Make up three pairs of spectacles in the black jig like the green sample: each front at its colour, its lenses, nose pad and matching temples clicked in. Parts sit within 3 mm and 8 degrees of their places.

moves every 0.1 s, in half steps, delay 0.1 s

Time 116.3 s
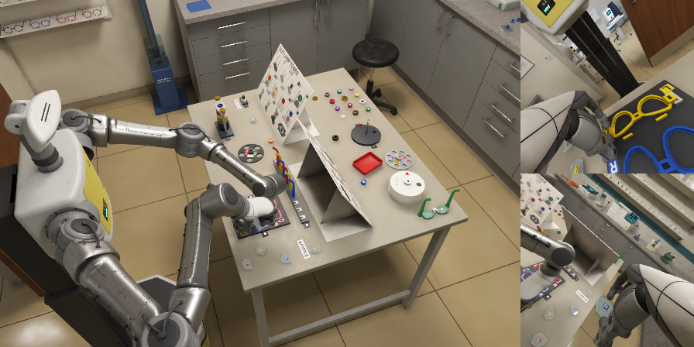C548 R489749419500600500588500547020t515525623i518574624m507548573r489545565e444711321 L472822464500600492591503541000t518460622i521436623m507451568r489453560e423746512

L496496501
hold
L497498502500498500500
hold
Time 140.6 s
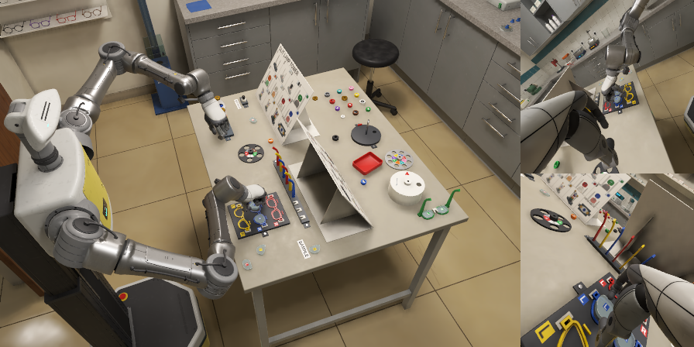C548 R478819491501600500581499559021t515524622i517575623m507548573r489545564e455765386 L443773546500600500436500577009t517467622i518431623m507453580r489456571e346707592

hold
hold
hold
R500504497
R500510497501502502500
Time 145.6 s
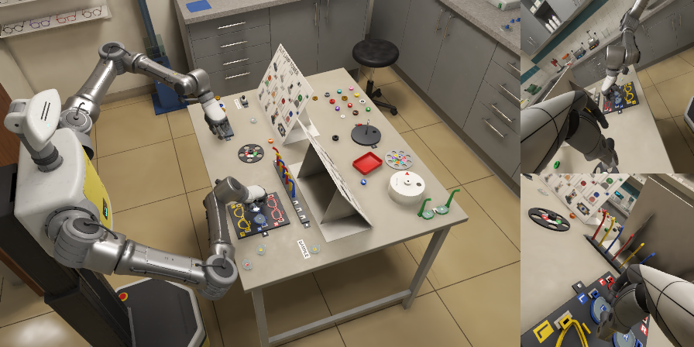C548 R479820490500600501581500558008t517533622i518567624m507547580r489543572e454766385 L443773546500600500436500577009t517467622i518431623m507453580r489456571e346707592

R499512498
R498514497
R498518497
R498522497t500502500i500498500m500500498r500500498
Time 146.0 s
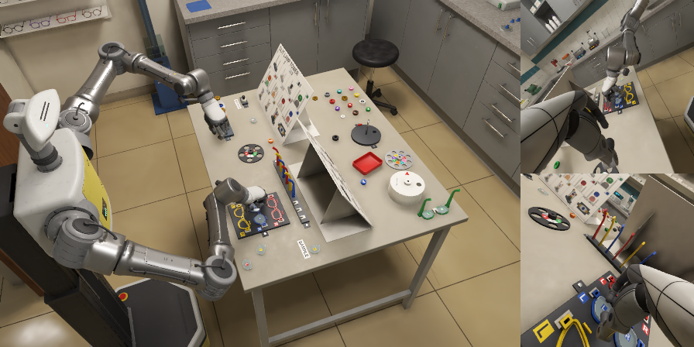C548 R479821490500600501581499558007t517533621i519567622m507547580r489543572e454767385 L443773545500600500436500577009t517467622i518431623m507453580r489456571e347707592

R498526497t500504500i500497500m500500496r500500497
R498526497t500504500r500500497
R498526497m500500497r500500497
Rt500504501m500500497r500500497
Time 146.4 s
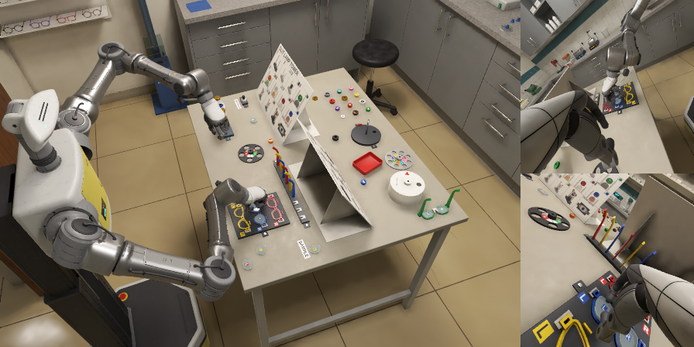C548 R479821491501600502581498558008t517533620i519566621m507547577r489543569e454767385 L443773545500600500436500577009t517467622i518431623m507453580r489456571e347707592

hold
Rt500504501m500500497r500500497
Rt500504501m500500497r500501497
hold
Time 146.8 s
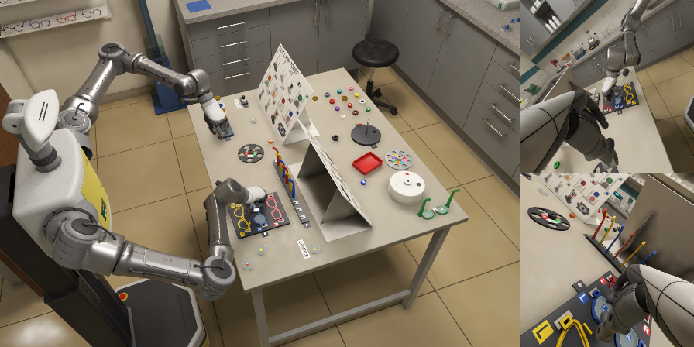C548 R479821491500600502581499558007t517533620i519566621m507547573r489543565e454767386 L443773545500600500436500577009t517467622i518431623m507453580r489456571e347707592

R496516495t500503501r500500499
R496500495t500501502i500502502m500500503r500499503e506494501
R496478495t499497502i499505503m500500507r500499506e512482499
R499450491499500498500t499495501i499506502r500499506e516472495
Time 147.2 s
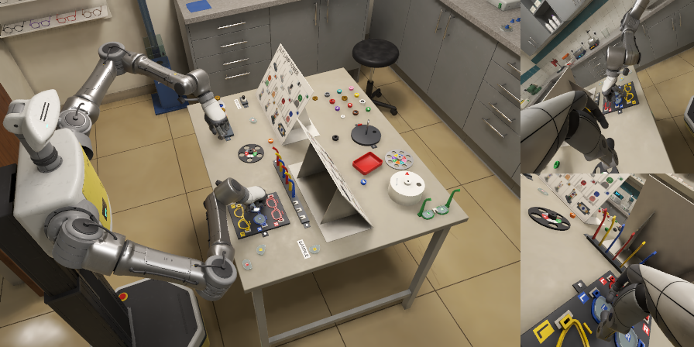C548 R479821490500600501581500558006t517534621i519566622m507547573r489543565e454767385 L443773546500600500436500577009t517467622i518431623m507453580r489456571e347708592

R501434467i499505501m499500506r500500505
R506442429
R511454403500498500500m500500502
R515460391e503462399
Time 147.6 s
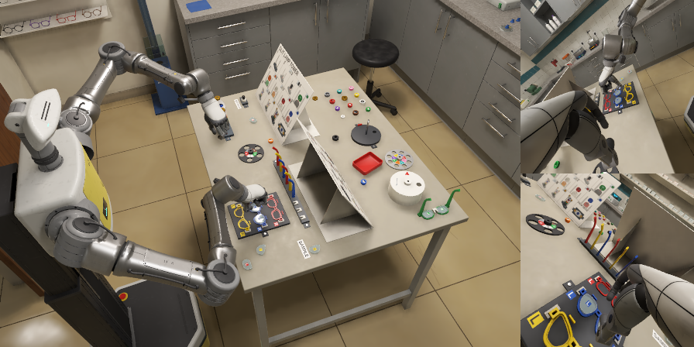C548 R480811484501600501581499558014t516529622i518572624m506547580r489543571e457761378 L443773546500600500436500577009t517467622i518431623m507453580r489456571e346707592

R515464388498498501500e499456397
R516462389e492452397
R515462391498498501500e485450397
R513464389e478446398
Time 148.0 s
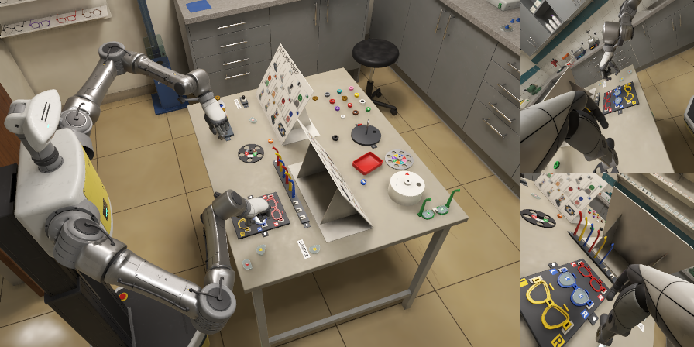C548 R483802459501600501580498560014t516529622i518573624m507547580r489543571e456753356 L443773546500600500436500577009t517467622i518431623m507453580r489456571e346707592

R515464388
R515462388498498501500
R513464389
R514464393
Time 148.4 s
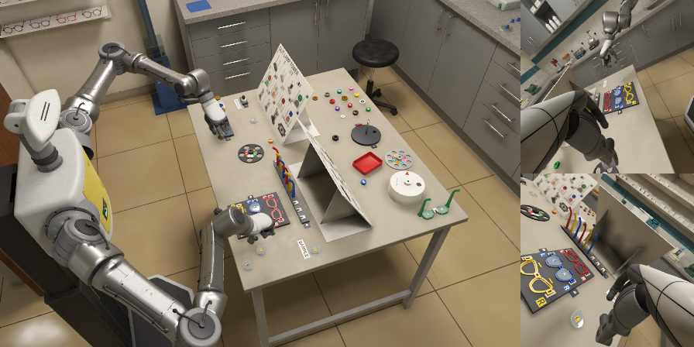C548 R487794436501600501580499561014t516529622i518573624m507547580r489543571e450742335 L443773545500600500436500577009t517467622i518431623m507453580r489456571e346707592

R513470409
R508478435
R503486463498498501500
R501494484
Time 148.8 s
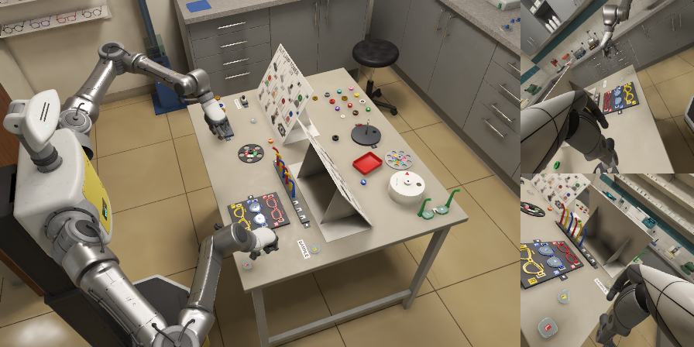C548 R489789420501600501579499561014t516529622i518573624m507547580r489543571e442730320 L443773545500600500436500577009t517467622i518431623m507453580r489456571e346707592

R500498497500500500500
hold
R497498500
B501499504
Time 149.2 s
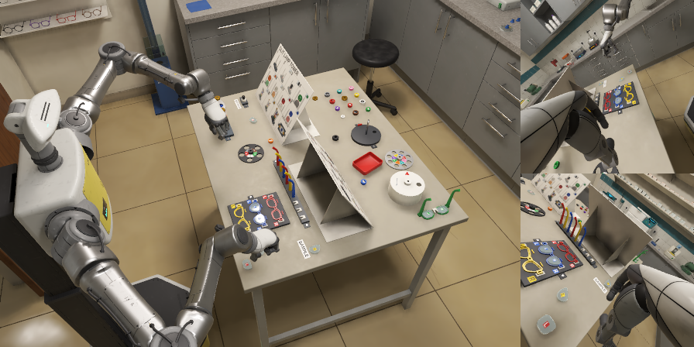C548 R489789419501600500579499561014t516529622i518573624m507547580r489543571e441728318 L443773545500600500436500577009t517467622i518431623m507453580r489456571e347707592

B503495514
B506490530
B510486545
B514482557
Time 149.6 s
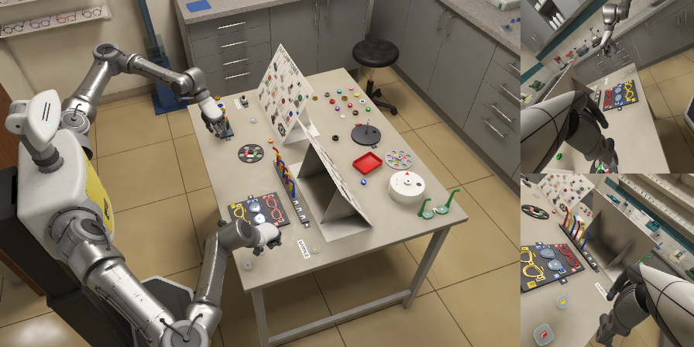C548 R492788426501600500575499566014t516529622i518573624m507547580r489543571e447728321 L439773550500600500432500573009t517467622i518431623m507453580r489456571e342707591

B516479566
B517477572
B517477574
B516477572
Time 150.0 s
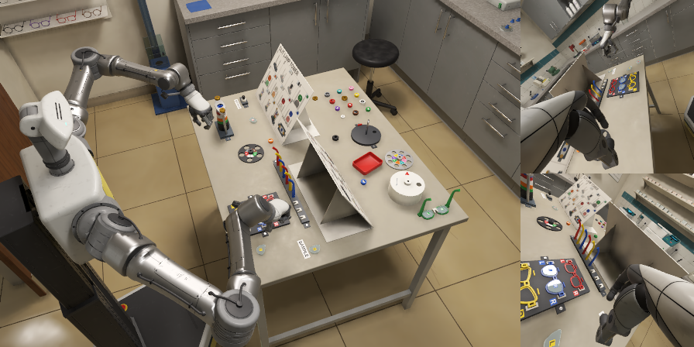C548 R500789451500600500561499579014t516529622i518573624m507547580r489543571e475728339 L424773563500600500419500559009t517467622i518431623m507453580r489456571e322707584

B515480565
B513483556
B510487542
B506491527
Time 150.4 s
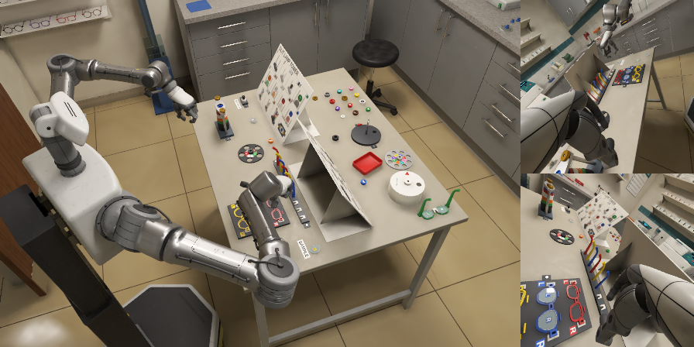C548 R503789476500600500546500589014t516529622i518573624m507547580r489543571e499728362 L408773571500600500410500543009t517467622i518431623m507453580r489456571e302707574

B502496512
hold
hold
hold
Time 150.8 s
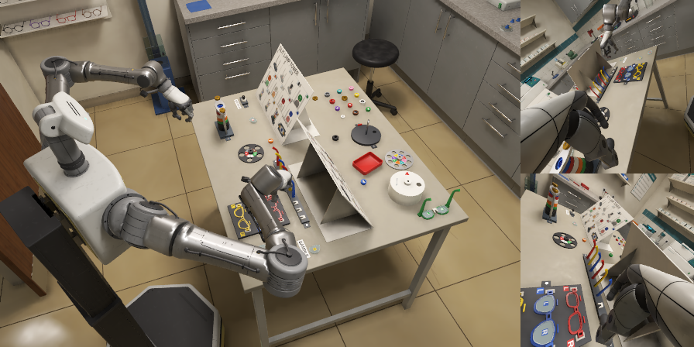C548 R503788480500600501543499590014t516529622i518573624m507547580r489543571e504728369 L405773572500600500408500540009t517467622i518431623m507453580r489456571e297707570

hold
hold
hold
hold
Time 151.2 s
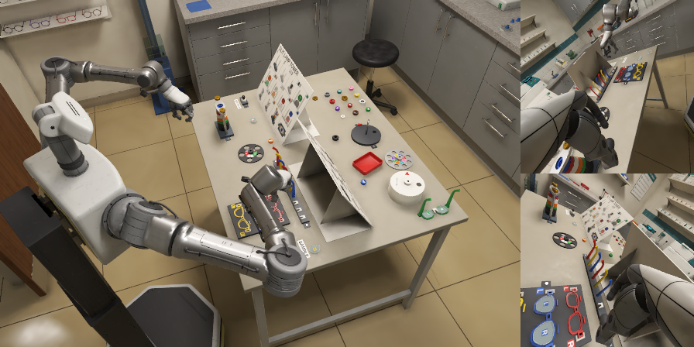C548 R503789480500600500543499590014t516529622i518573624m507547580r489543571e504728369 L405773573500600500408500540009t517467622i518431623m507453580r489456571e298707571

hold
hold
R500500497
R507502490500496500500t499496501i499504500
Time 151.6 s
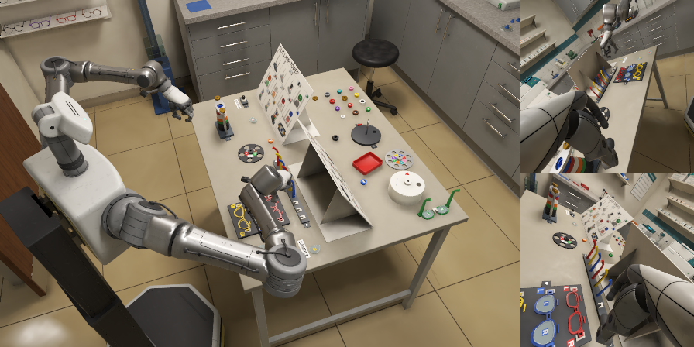C548 R503788480500600501543499590014t516529622i518573624m507547580r489543571e504728368 L405773573500600500408500540009t517467622i518431623m507453580r489456571e298707571

R516508478500490500500t499493501i499506500
R533516457500480500500t499494500
R545524440500472500500
R556526430500466500500
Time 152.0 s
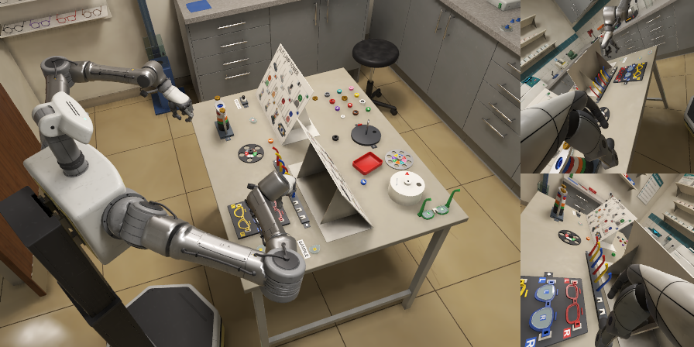C548 R506791476500600500536500593022t515524623i517578624m507547580r489543571e503725364 L405773573500600500408500540009t517467622i518431623m507453580r489456571e298707571

R559530428501464502500
R562530428501464502500
R563530427500464500500
R562528425499466498500
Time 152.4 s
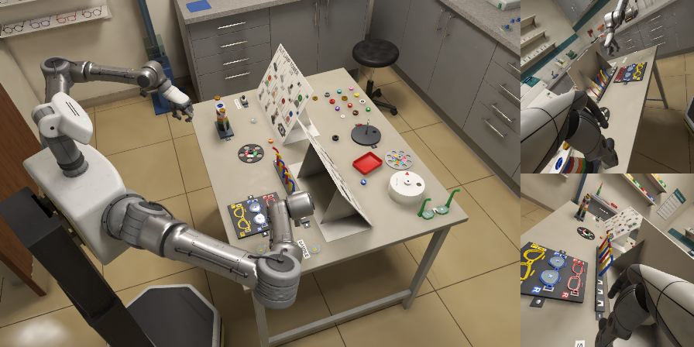C548 R520798459500600501508499600024t515523622i517579624m507547580r489543571e500714355 L405773573500600500408500540009t517467622i518431623m507453580r489456571e298707571

R559530428497466500500
R552536435498468501500
R539544447498472501500
R523542466498482501500
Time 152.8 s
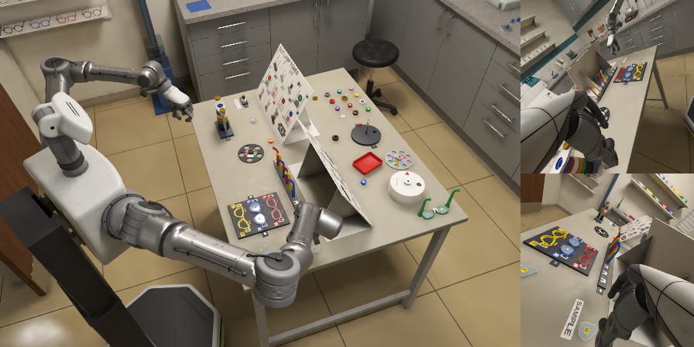C548 R533805445500600501485499599024t515523622i517579624m507547580r489543571e500711355 L405773573500600500408500540009t517467622i518431623m507453580r489456571e298707571

R507534485498490501500
R499518496
R497504500
hold
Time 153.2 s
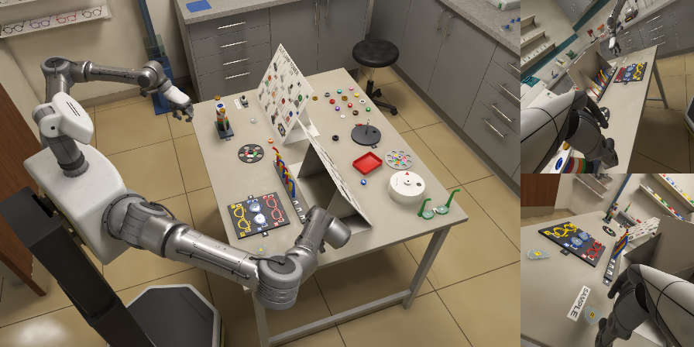C548 R535812442499600500479500598024t515523622i517579624m507547580r489543571e500717356 L405773573500600500408500540009t517467622i518431623m507453580r489456571e298707571

hold
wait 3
R496498501
R497498502
hold
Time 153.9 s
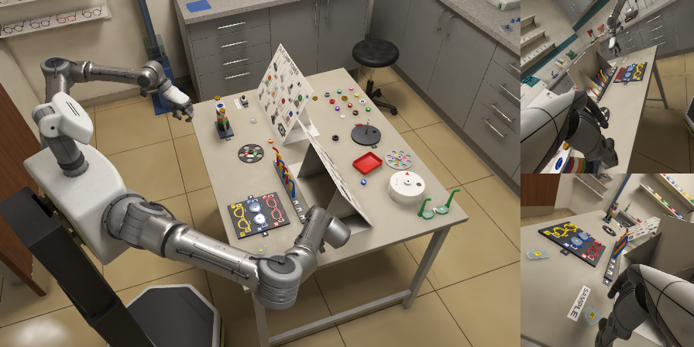C548 R535812442499600500479500598024t515523622i517579624m507547580r489543571e500717356 L405773573500600500408500540009t517467622i518431623m507453580r489456571e298707571

R497498500
hold
hold
R497514500
R496530498
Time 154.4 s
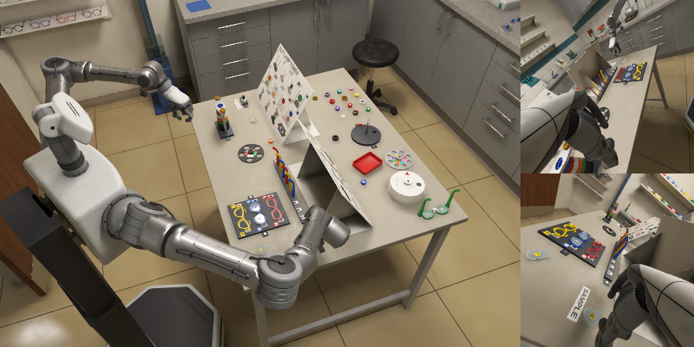C548 R535812443499600500479500598024t515523622i517579624m507547580r489543571e500717356 L405773573500600500408500540009t517467622i518431623m507453580r489456571e298707571

R496544498500498497500
R498550497
R496546498e507530520
R499536498
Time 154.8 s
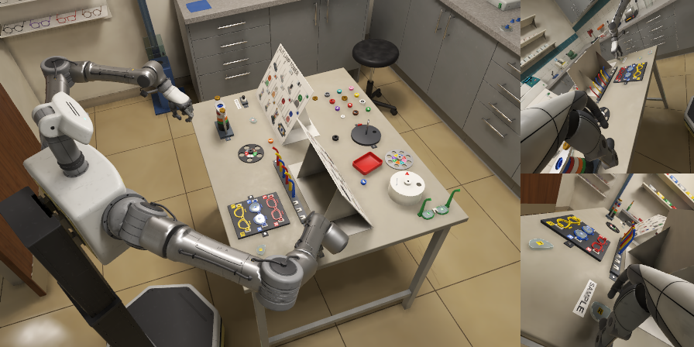C548 R534822442500600500478500598024t515523622i517579624m507547580r489543571e501722358 L405773573500600500408500540009t517467622i518431623m507453580r489456571e298707571

R498522501
R496516498
R496508498500498500500i500501500
hold
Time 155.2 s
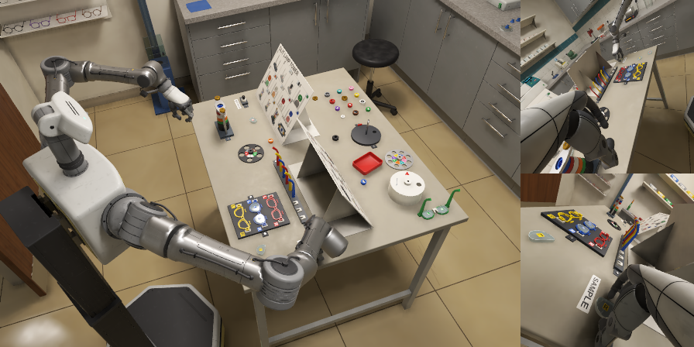C548 R535826443501600500478500598024t515523622i517578623m507547580r489543571e501725360 L405773573500600500408500540009t517467622i518431623m507453580r489456571e298707571

hold
hold
Rt500500501i500502502
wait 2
R498504497
Ri499503502
Rt500499501
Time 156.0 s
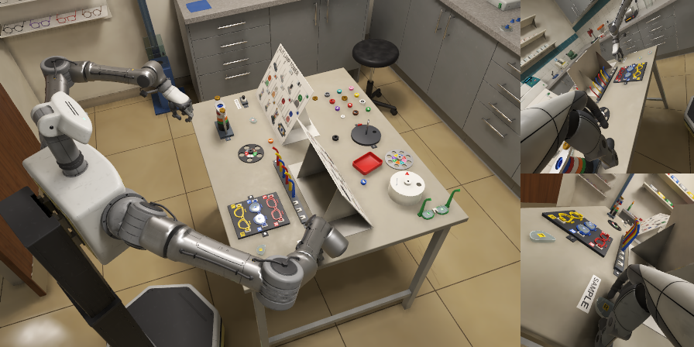C548 R534826443500600501477500597023t515523622i517578623m507547580r489543571e501726360 L405773573500600500408500540009t517467622i518431623m507453580r489456571e298707571

R496504498
Ri499503502
hold
Rt500502500i500500501
Rt501505500i501495500
hold
Rt501505500
R498504497t501505500i500496500
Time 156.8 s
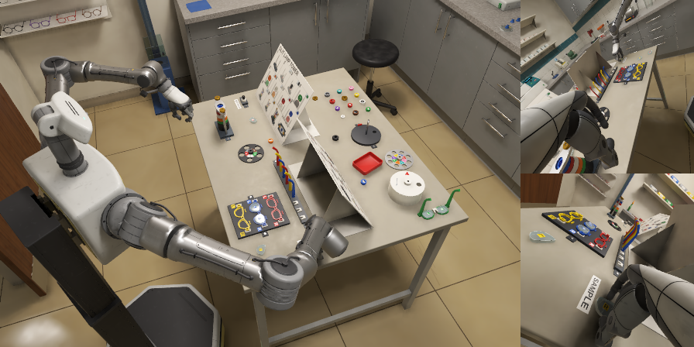C548 R534826443500600501477500597018t516527622i518574623m507547580r489543571e501726360 L405773573500600500408500540009t517467622i518431623m507453580r489456571e298707571

Rt501505500i500496501
Rt500501500i500500501
Rt500502499i500498499m500500499r500500499
Rt500504499i501496499m500500496r500500497
Rt500504499
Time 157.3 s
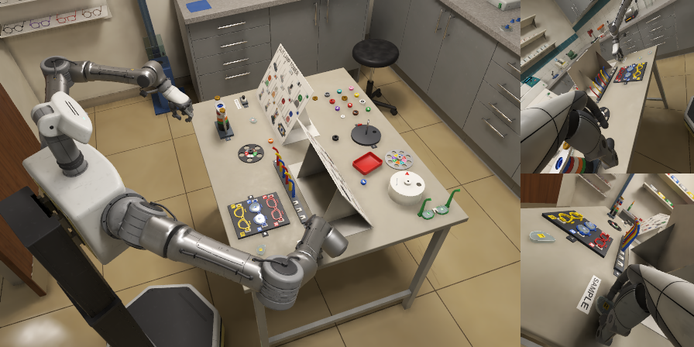C548 R534826443500600501477500597015t516529622i518573623m507547580r489543571e501726360 L405773573500600500408500540009t517467622i518431623m507453580r489456571e298707571

Rt500505499m500500496r500500497
Rt500504499m500500497r500500497
Rt500504499m500500497r500500497
R498502497t500504499m500500497r500500497
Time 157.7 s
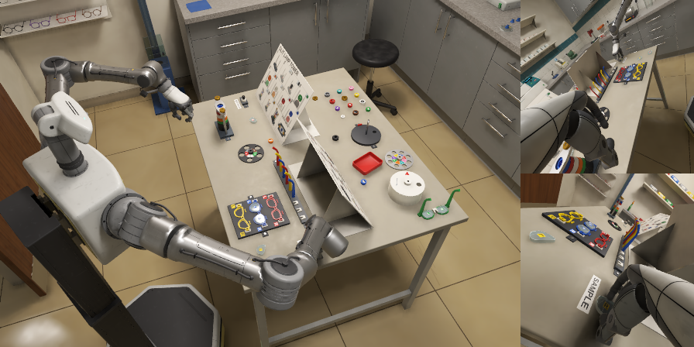C548 R534826443500600501477500597014t516530622i518573623m507547575r489543567e501726360 L405773573500600500408500540009t517467622i518431623m507453580r489456571e298707571

R498496497
R498490497t500504499m500500497r500501498
R499482498
R497474500i500495498m500501498r500501498
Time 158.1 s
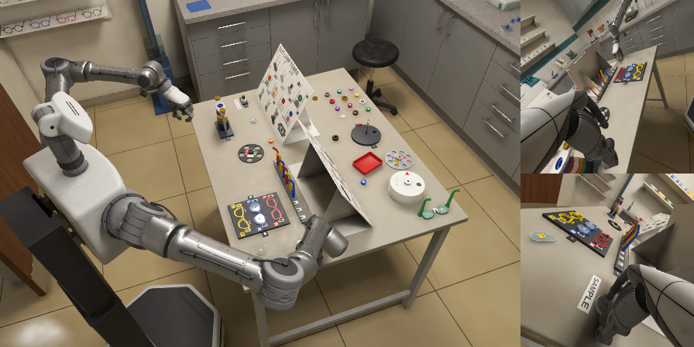C548 R534825442500600500477500597014t516530622i518573623m507547573r489543565e501725359 L405773573500600500408500540009t517467622i518431623m507453580r489456571e298707571

R497460500
R495446504500502500500
R481438521500504500500m500501499r500502499
R464434539500506500500
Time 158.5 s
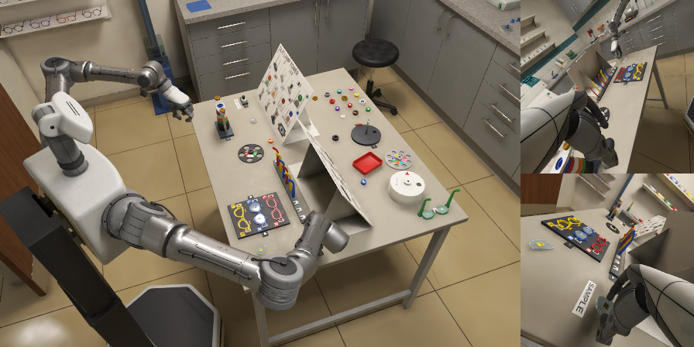C548 R534818443500600500478500597014t516530622i518572623m507548570r489544562e501720357 L405773573500600500408500540009t517467622i518431623m507453580r489456571e298707571

R449434556500508500500
R441438565500508500500e506470515
R437440570500510500500e508478519
R437440570500510500500e509484523
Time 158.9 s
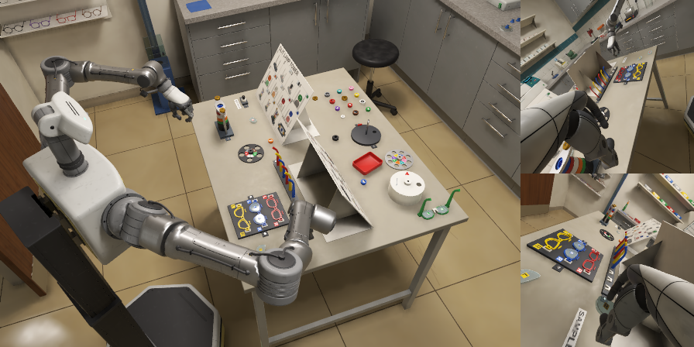C548 R527806452501600500482500598015t516530622i518572623m507549569r489546562e501713358 L405773572500600500408500540009t517467622i518431623m507453580r489456571e298707571

R437440570501510502500e510496525
R438442567501510502500e512502526
R441442565503510500500
R444446563503510500500
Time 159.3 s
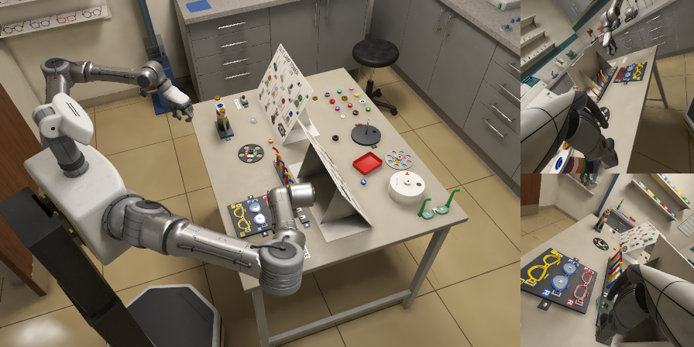C548 R513792468500600499490501599015t516530622i518572623m507549569r489546562e503711362 L405773573500600500408500540009t517467622i518431623m507453580r489456571e298707571

R458460548500508500500
R472472530500504500500
R485488513
hold
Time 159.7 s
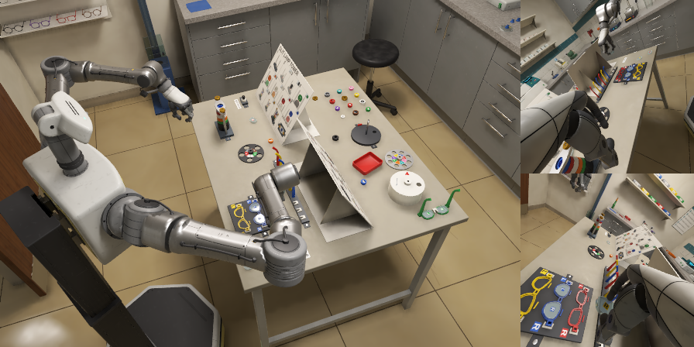C548 R504784478501600499495501600015t516530622i518572623m507549569r489546562e505712368 L405773573500600500408500540009t517467622i518431623m507453580r489456571e298707571

R499498498
hold
hold
hold
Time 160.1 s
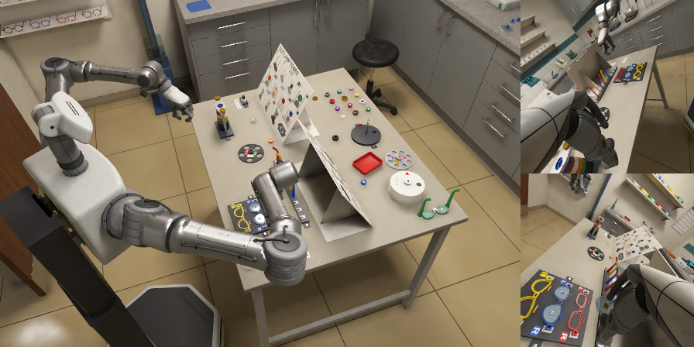C548 R503783479500600500495500600015t516530622i518572623m507549569r489546562e505712368 L405773573500600500408500540009t517467622i518431623m507453580r489456571e298707571

B500502498
B500507491
B500514481
B500521471
B501529461
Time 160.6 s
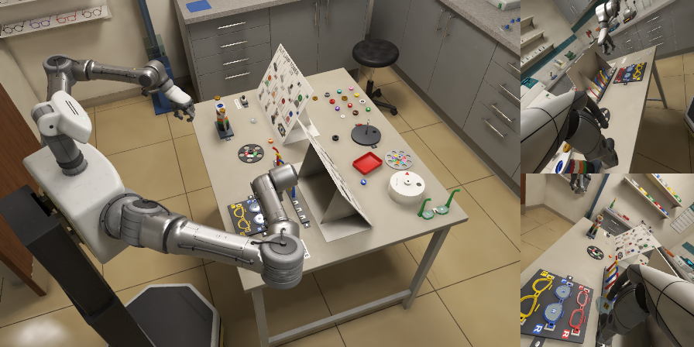C548 R503784478500600500497500600015t516530622i518572623m507549569r489546562e502712366 L407773573500600500409500542009t517467622i518431623m507453580r489456571e300707574

Rt500504500 B501536452
Rt500504500 B502542443
Rt500505500 B502547436
Rt500505499 B503552429
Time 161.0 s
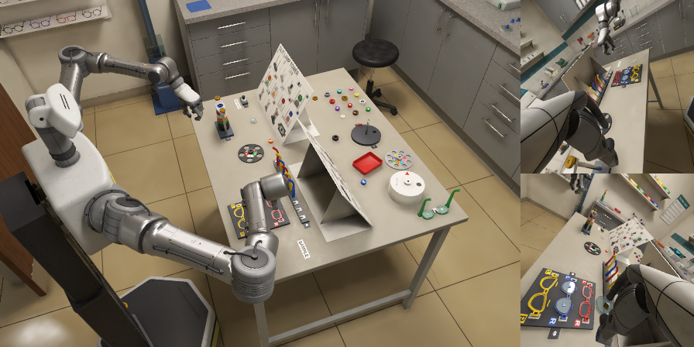C548 R499783467500600500511500599015t516529622i518572623m507549569r489546562e483712357 L417773575500600500416500554009t517467622i518431623m507453580r489456571e311707591

B503556425
B503559421
Rt500505499 B504560418
Rt500505499 B504561416
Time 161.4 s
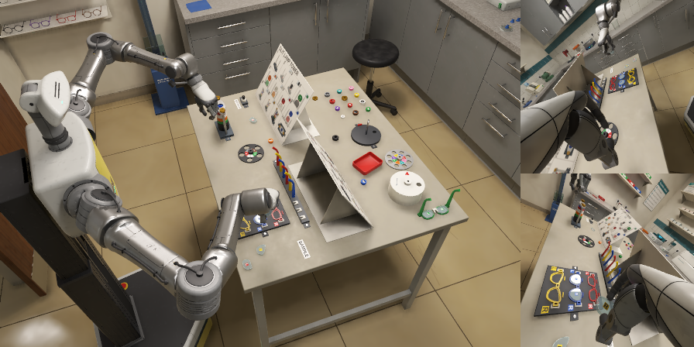C548 R490783453500600500532500595015t516530623i518572623m507549569r489546562e451712349 L433773576500600500430500571009t517467622i518431623m507453580r489456571e333707614

Rt500505499 B504562416
Rt500505499 B504561417
R497498500t500505499 B504559420
Rt500505499 B503556424
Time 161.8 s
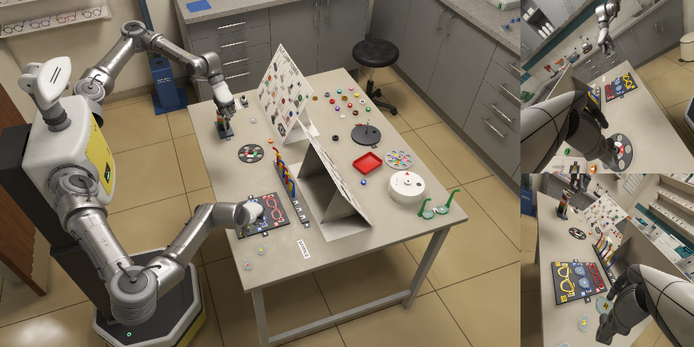C548 R477783439500600500554500584015t516530623i518572623m507549569r489546562e414712348 L451773573500600500449500586009t517467622i518431623m507453580r489456571e363707633

Rt500505498 B503552429
Rt500505498 B502547435
Rt500505498 B502542443
Rt500504499i501495499 B501536451
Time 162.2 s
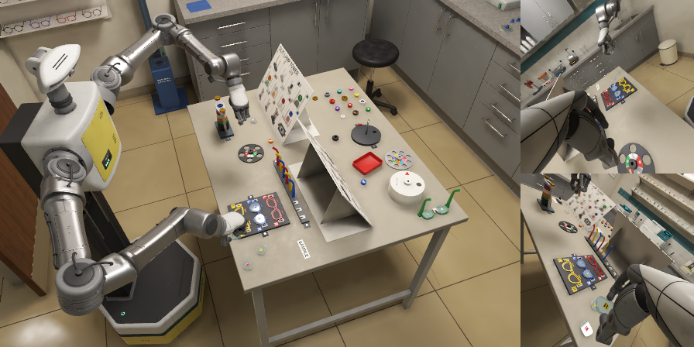C548 R464783432500600499569500572015t516530622i518572623m507549569r489546562e382712354 L464773567500600500466500594009t517467622i518431623m507453580r489456571e392707644

Rt499504499 B501529461
Rt499504499 B500522470
Rt500505499 B500515480
Rt499505499 B500507490
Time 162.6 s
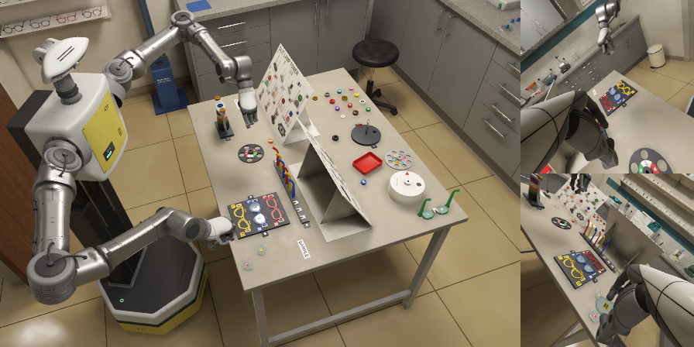C548 R455783428500600499578500563015t516530622i518572623m507549569r489546562e365712361 L473773562500600500479500598009t517467622i518431623m507453580r489456571e409707647

Rt499505499
Rt499505499
Rt499505499
Rt499505499
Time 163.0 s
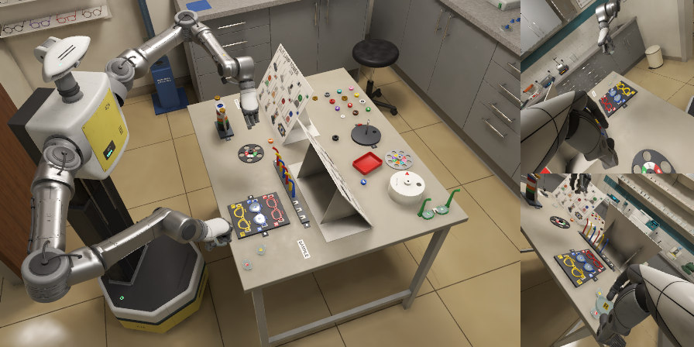C548 R453783426500600500580500560015t516529622i518572623m507549569r489546562e362712362 L474773560500600500481500598009t517467622i518431623m507453580r489456571e412707648

Rt499505499
Rt499505499
Rt499505499
Rt499505499
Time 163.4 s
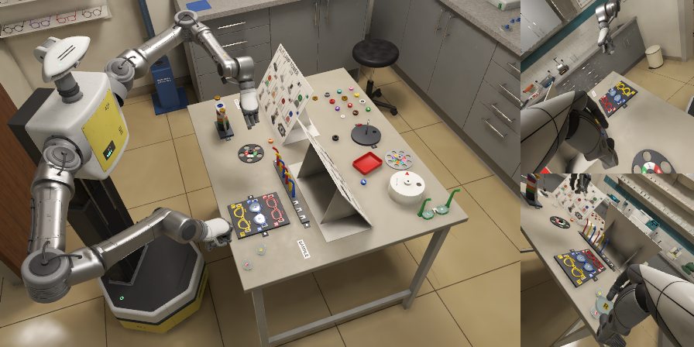C548 R453783427500600499580500560015t516529623i518572623m507549569r489546562e362712362 L474773560500600500481500598009t517467622i518431623m507453580r489456571e412707648

Rt499505498
Rt499505498
R499500506t499505498
R503508518500502500500t499505499
R509520536500504500500t499505499
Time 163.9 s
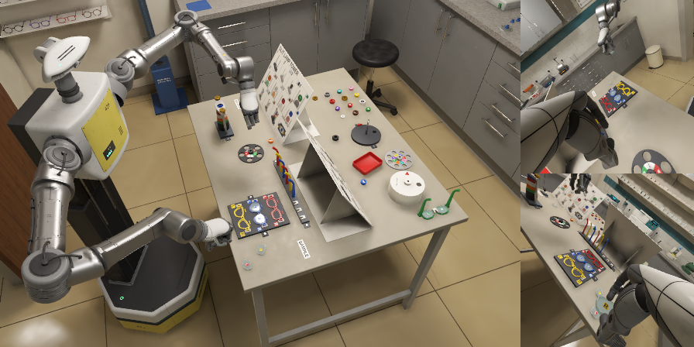C548 R453783427500600500580500560015t516530622i518572623m507549569r489546562e363712362 L474773560500600500481500598009t517467622i518431623m507453580r489456571e412707648

R517536557500508500500t499505499
R523548577500510500500t499505499
R526552587499512498500t499505499
R524554591500512497500t499505499
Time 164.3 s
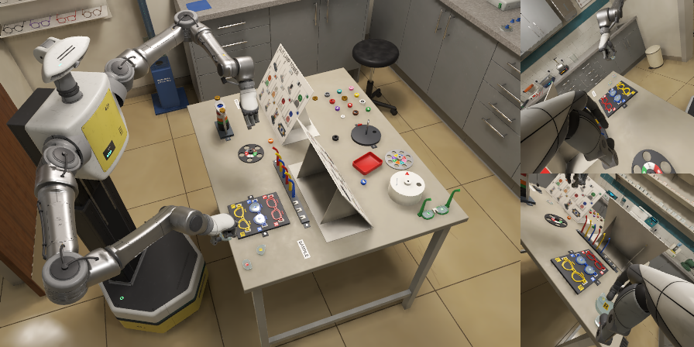C548 R457790437499600500583501556015t516530622i518572623m507549569r489546562e371723365 L474773560500600500481500598009t517467622i518431623m507453580r489456571e412707648

R524554591500512497500t499505499
R524556591502512499500t499505499
R527556592499512498500t499505499
R524558584499510498500t500505499e554572567
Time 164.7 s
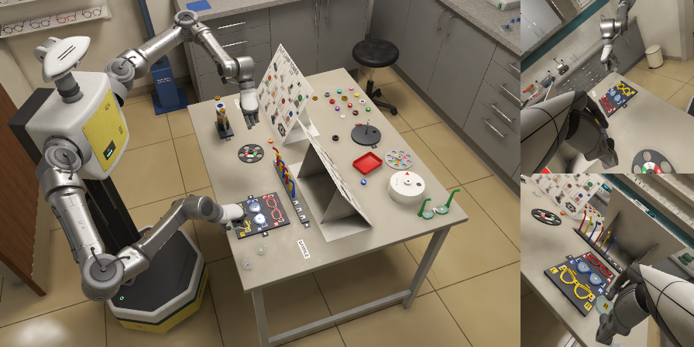C548 R462802456499600500587501549015t516529622i518572623m507549569r489546562e384741376 L474773560500600500481500598009t517467622i518431623m507453580r489456571e412707648

R517558564500508497500t500505499
R510556542t500505499
R501546519t500505499
R499532506t500505499
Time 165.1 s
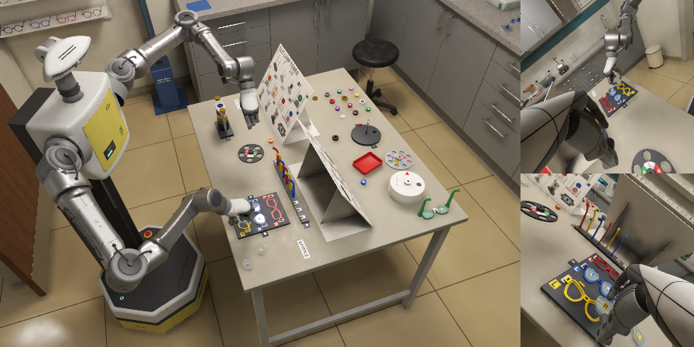C548 R467814470500600500590500544015t516530622i518572623m507549569r489546562e392755387 L474773561500600500481500598009t517467622i518431623m507453580r489456571e412707648

R499514498t500505498
R497504500t500505498
Rt500505499
Rt499504499
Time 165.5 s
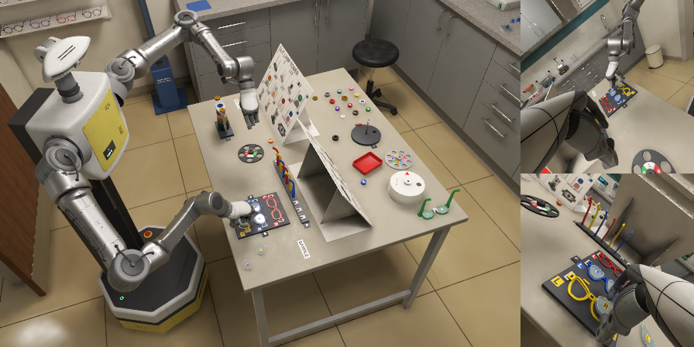C548 R467819471500600500590500544015t516530622i518572623m507549569r489546562e391758389 L474773561500600500481500598009t517467622i518431623m507453580r489456571e412707648

Rt499504499
Rt500505499
Rt500505499
Rt500505499
Rt500505499
Rt500505499
